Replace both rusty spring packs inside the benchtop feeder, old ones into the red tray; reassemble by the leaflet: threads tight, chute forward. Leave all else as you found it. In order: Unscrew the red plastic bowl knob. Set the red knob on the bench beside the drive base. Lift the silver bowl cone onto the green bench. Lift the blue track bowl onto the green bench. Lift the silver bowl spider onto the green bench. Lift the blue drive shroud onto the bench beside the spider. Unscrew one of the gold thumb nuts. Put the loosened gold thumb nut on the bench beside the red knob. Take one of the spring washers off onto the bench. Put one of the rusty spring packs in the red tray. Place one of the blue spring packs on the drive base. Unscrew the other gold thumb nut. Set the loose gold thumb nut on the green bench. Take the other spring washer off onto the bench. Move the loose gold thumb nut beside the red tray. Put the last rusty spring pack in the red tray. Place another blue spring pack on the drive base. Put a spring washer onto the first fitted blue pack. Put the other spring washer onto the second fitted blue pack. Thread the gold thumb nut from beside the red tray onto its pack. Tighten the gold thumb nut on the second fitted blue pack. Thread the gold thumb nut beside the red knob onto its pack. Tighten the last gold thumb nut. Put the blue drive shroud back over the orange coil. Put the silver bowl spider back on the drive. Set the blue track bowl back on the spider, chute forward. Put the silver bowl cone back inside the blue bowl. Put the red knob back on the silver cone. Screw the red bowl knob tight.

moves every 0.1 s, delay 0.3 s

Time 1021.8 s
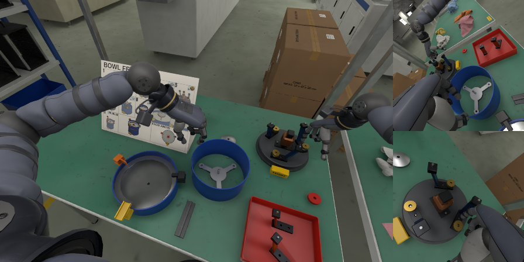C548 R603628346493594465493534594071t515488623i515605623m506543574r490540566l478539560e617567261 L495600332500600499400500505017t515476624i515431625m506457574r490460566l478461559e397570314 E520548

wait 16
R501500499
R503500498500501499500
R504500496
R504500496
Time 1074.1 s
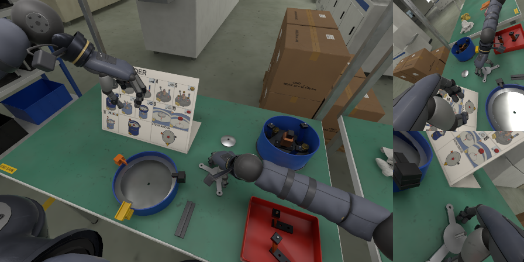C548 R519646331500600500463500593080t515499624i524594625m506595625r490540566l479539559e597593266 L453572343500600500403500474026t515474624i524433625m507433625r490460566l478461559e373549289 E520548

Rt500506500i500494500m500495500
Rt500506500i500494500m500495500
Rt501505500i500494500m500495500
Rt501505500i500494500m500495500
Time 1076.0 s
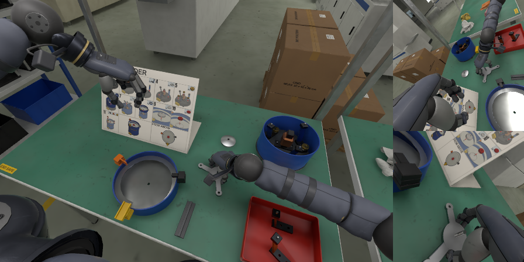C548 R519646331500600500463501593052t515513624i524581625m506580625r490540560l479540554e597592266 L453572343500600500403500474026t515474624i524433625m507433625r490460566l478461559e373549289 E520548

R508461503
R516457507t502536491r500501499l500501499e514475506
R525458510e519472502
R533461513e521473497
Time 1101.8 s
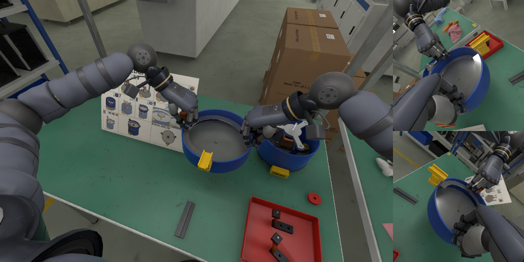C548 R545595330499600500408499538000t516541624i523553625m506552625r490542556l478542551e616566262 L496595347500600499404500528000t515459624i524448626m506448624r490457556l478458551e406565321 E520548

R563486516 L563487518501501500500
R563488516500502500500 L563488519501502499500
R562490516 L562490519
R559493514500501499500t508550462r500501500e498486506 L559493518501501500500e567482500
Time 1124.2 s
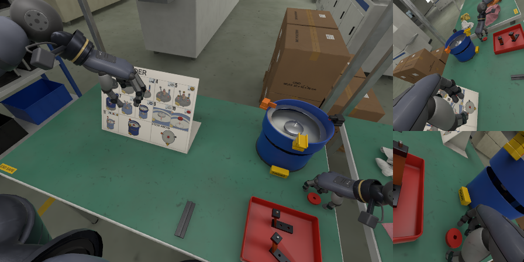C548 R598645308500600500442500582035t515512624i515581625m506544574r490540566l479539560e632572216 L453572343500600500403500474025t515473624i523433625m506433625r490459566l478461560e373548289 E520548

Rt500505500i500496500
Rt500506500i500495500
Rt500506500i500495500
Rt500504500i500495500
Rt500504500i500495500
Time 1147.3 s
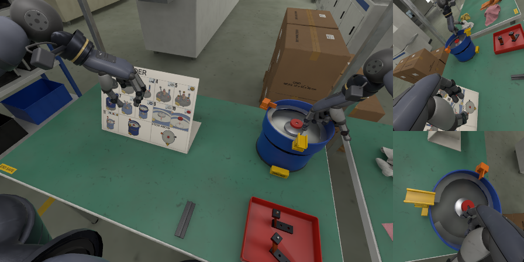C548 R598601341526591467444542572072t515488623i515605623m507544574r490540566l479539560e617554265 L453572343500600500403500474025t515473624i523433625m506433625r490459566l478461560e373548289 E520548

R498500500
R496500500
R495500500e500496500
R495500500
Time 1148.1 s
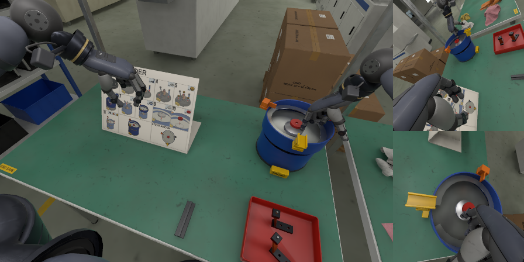C548 R596601341526591467444542571072t515488623i515605624m507544574r490540566l479539560e616553266 L453572343500600500403500474025t515473624i523433625m506433625r490459566l478461560e373548289 E520548

R494500502
R494500503i500504499
R494500503
R493500503i500507497
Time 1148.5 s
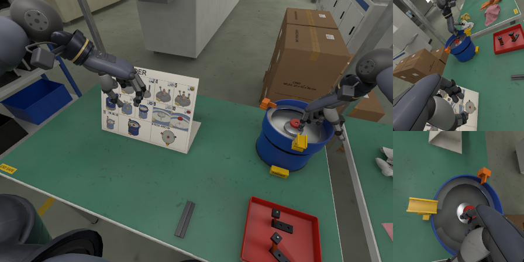C548 R593601342526591467444542572070t515488623i515602625m507544574r490540566l479539560e616554266 L453572343500600500403500474025t515473624i523433625m506433625r490459566l478461560e373548289 E520548

R493499504i499508497
R494499505i499509497
R495499505i499510496
R496500505
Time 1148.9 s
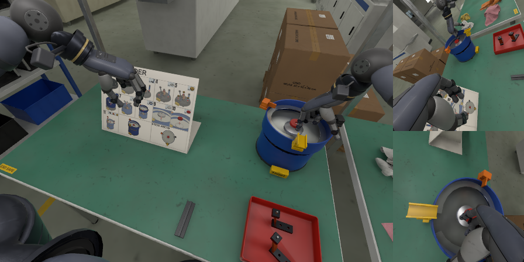C548 R591601343526591467444542571070t515488623i516601625m507544574r490540566l479539560e615554268 L453572343500600500403500474025t515473624i523433625m506433625r490459566l478461560e373548289 E520548

R496500505i498507497
R497500505
R497500506i499502499
R498499506i499499500
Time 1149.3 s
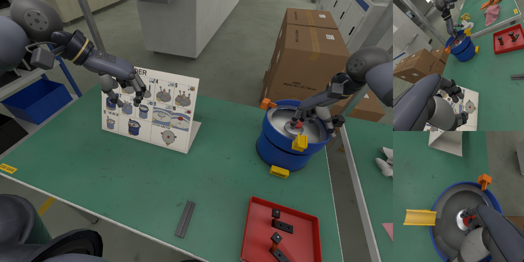C548 R589601344526591467444542571073t515488623i516609622m507544574r490540566l479539560e613554269 L453572343500600500403500474025t515473624i523433625m506433625r490459566l478461560e373548289 E520548

R498499505i499498501
R499500505i500496502
R500500505
R501500505
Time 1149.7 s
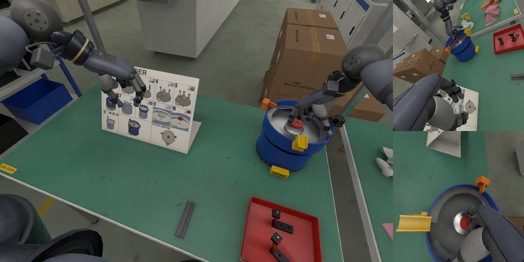C548 R588601346526591467444542571074t515488623i515610622m507544574r490540566l479539560e611553271 L453572343500600500403500474025t515473624i523433625m506433625r490459566l478461560e373548289 E520548

R501500505i500497501
R502500506
R503500506
R504500505
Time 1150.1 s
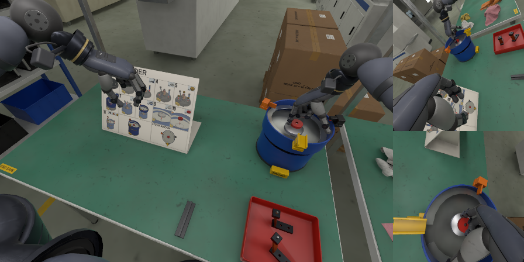C548 R588601349526591467444542571072t515488623i516606624m507544574r490540566l479539560e610553273 L453572343500600500403500474025t515473624i523433625m506433625r490459566l478461560e373548289 E520548

R505500505i497499500
R505500505
R505500505
R506500503
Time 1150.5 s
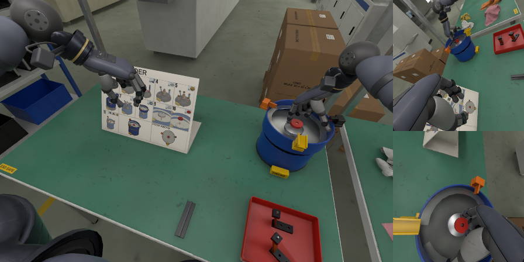C548 R589601351526591467444542571072t515488623i517606624m507544574r490540566l479539560e608553275 L453572343500600500403500474025t515473624i523433625m506433625r490459566l478461560e374548289 E520548

R506500502i498497501
R507500502
R506500502
R505500501i500496501
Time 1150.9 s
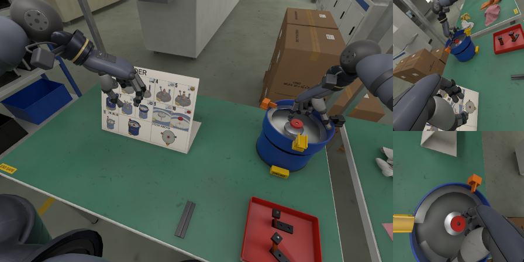C548 R591601352526591467444542571073t515488623i514607623m507544574r490540566l479539560e607553275 L453572343500600500403500474025t515473624i523433625m506433625r490459566l478461560e373548289 E520548

R506500500
R506500499i501496501
R507500499i501495502
R507500498
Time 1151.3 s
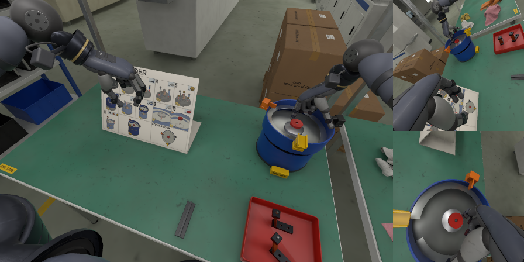C548 R593601353526591467444542571073t515488623i514607623m507544574r490540566l479539560e606553276 L453572343500600500403500474025t515473624i523433625m506433625r490459566l478461560e374548289 E520548

R506500497
R505500496
R504500496i502495501
R505500495
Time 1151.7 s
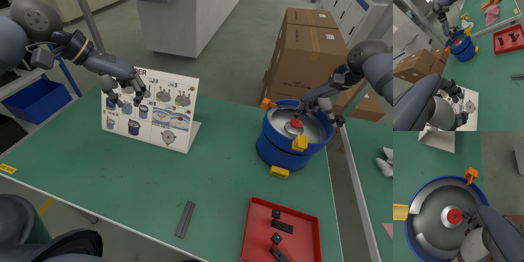C548 R596601353526591467444542572072t515488623i514606624m507544574r490540566l479539560e607553275 L453572343500600500403500474025t515473624i523433625m506433625r490459566l478461560e373548289 E520548

R505500495i502494502
R503500494i502494502
R501500493i502493502
R501500493i502493502
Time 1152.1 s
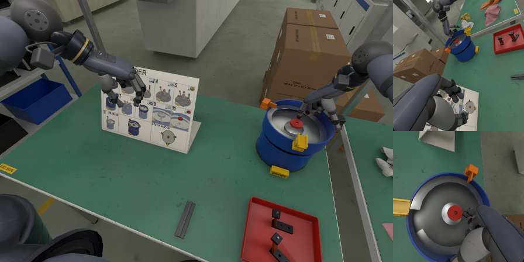C548 R598601352526591467444542572071t515488623i515604624m507544574r490540566l479539560e608553274 L453572343500600500403500474025t515473624i523433625m506433625r490459566l478461560e373548289 E520548

R501500493i502494502
R500500493i502495502
R499500493
R499500494i501501500
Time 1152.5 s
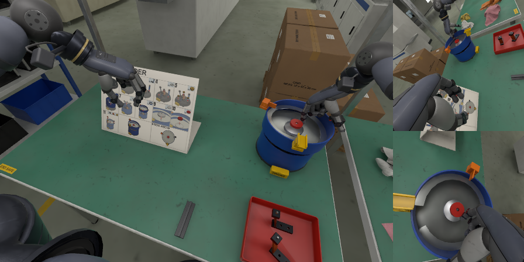C548 R599601349526591467445542572068t515488623i515598626m507544574r490540566l479539560e610553272 L453572343500600500403500474025t515473624i523433625m506433625r490459566l478461560e373548289 E520548

R499500495i499508498
R498500495i499510497
R497500495i499510497
R495499495i500509497e503498498
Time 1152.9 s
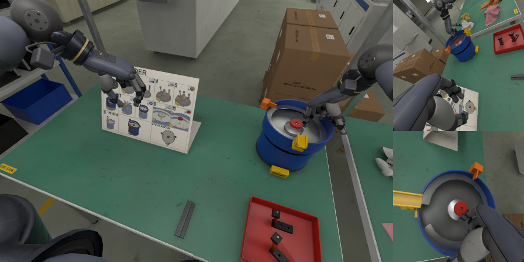C548 R598601347526591467444542572067t515488623i516596626m507544574r490540566l479539560e613554270 L453572343500600500403500474025t515473624i523433625m506433625r490459566l478461560e373548289 E520548

R494499495i501509497e503498498
R493499496i502509497e503497497
R493499497i503510497e502498498
R492499498i503510496e501500499
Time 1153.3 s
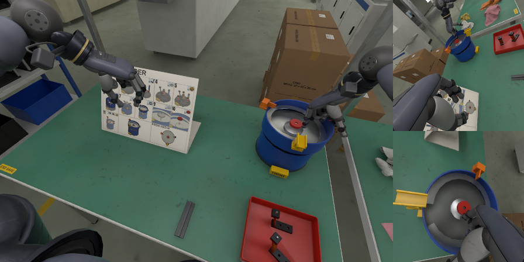C548 R597601344526591467445542572070t515488623i513601625m507544574r490540566l479539560e614554268 L453572343500600500403500474025t515473624i523433625m506433625r490459566l478461560e373548289 E520548

R492500499i502511496
R492500499i502511496
R491500500i502512496
R490500501i502512495
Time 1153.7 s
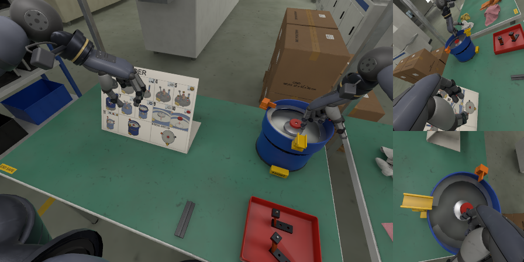C548 R596601343526591467445542572070t515488623i515602625m507544574r490540566l479539560e615553267 L453571343500600500403500474025t515473624i523433625m506433625r490459566l478461560e373548289 E520548

R491499503i502513495
R492499504i500512495
R493500504i499511495
R494500504i498506497
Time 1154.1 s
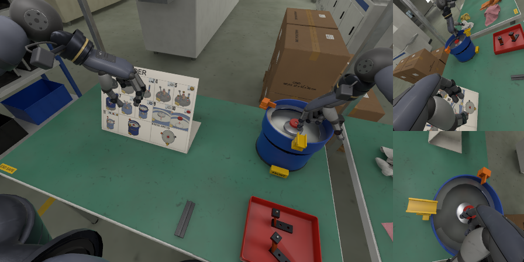C548 R593601342526590466444543571072t515488623i518605624m507544574r490540566l479539560e615553267 L453571343500600500403500474025t515473624i523433625m506433625r490459566l478461560e373548290 E520548

R495500504i498502498
R495499504i497499500
R495499504i496496501
R495500505i496493502
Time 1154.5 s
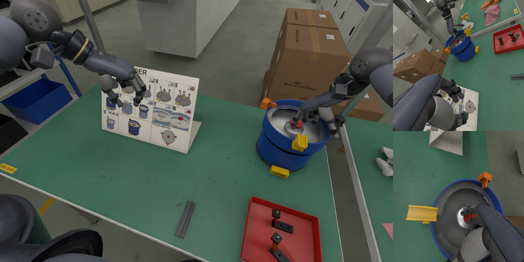C548 R590601343526591467444542571075t515488623i518611621m507544574r490540566l479539560e614553268 L453571343500600500403500474025t515473624i523433625m506433625r490459566l478461560e373548289 E520548

R497500505i497491503
R498500505i498491503
R499500505i498492503
R499500506i498492502
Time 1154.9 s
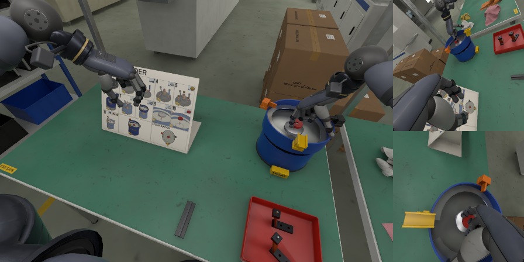C548 R588601345526591467444542571072t515488623i515605623m507544574r490540566l479539560e613553270 L453572343500600500403500474025t515473624i523433625m506433625r490459566l478461560e373548289 E520548

R500500506i498493501
R502500506
R504499507i498498500
R504499507
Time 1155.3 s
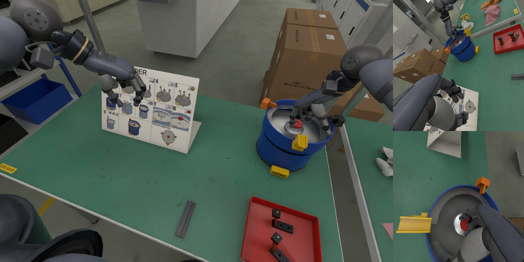C548 R587601347526591467443542571067t515488623i516596626m507544574r490540566l479539560e611553272 L453572343500600500403500474025t515473624i523433625m506433625r490459566l478461560e374548289 E520548

R501500499500500500500
R502500497501501500500i495501499
hold
hold
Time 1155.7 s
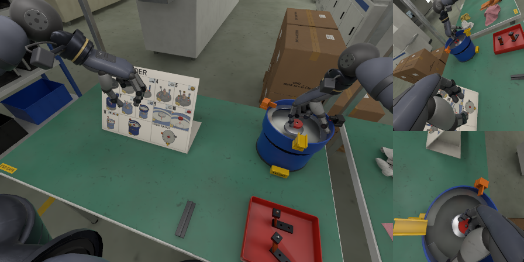C548 R587601348526591466443542570066t515488623i517595626m507544574r490540566l479539560e610553273 L453572343500600500403500474025t515473624i523433625m506433625r490459566l478461560e374548289 E520548

R503500501500501499500
hold
Ri497498500
Ri497498500
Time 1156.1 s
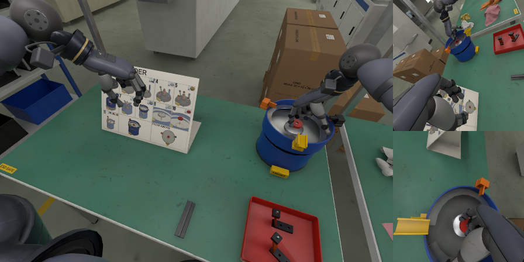C548 R587601347526591467443542571067t515488623i515597626m507544574r490540566l479539560e610554273 L453571343500600500403500474025t515473624i523433625m506433625r490459566l478461560e374548289 E520548

Ri497498500
Ri497497500
R503499500501502499500
R500499499i497497501
R498500498501502498500i497497501
Ri498496501
Ri499497500
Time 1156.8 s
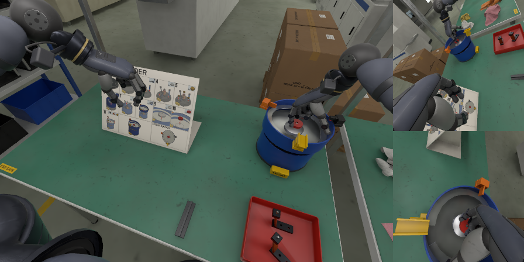C548 R587601347526591467444542571067t515488623i515596626m507544574r490540566l479539560e611554272 L453572343500600500403500474025t515473624i523433625m506433625r490459566l478461560e374548289 E520548

Ri500498500
Ri500500499
hold
hold
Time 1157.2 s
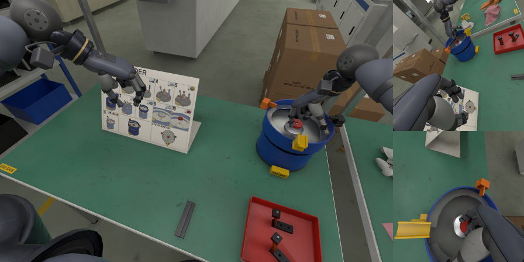C548 R586601347527590467445543572067t515488623i514595626m507544574r490540566l479539560e611553272 L453572343500600500403500474025t515473624i523433625m506433625r490459566l478461560e374548289 E520548

hold
Ri500499501
R501499501i500498501
R502499503
R503500504500500501500i500497501
R504500505
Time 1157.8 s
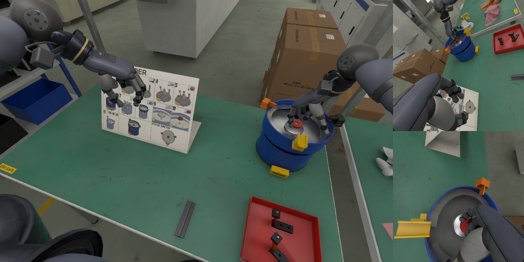C548 R586601347527590467445543572067t515488623i515597626m507544574r490540566l479539560e611553272 L453572343500600500403500474025t515473624i523433625m506433625r490459566l478461560e373548289 E520548

R505500506
R505500506i497500499
R506500507i497502499
R501501501500500500500i496503499
